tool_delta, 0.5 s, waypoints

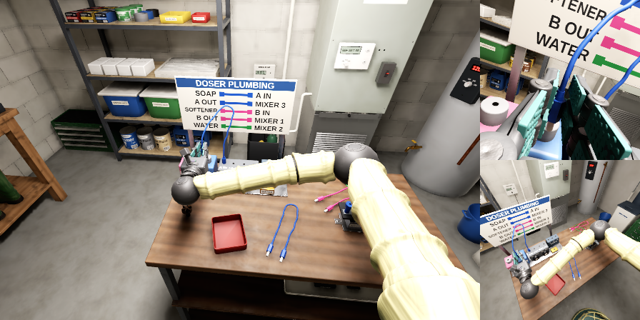R -145 529 712, 7 8 99, 100 -5 -7, 15. Camera 731, 0 63 78, 100 0 0

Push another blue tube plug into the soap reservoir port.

R499500536497506506485
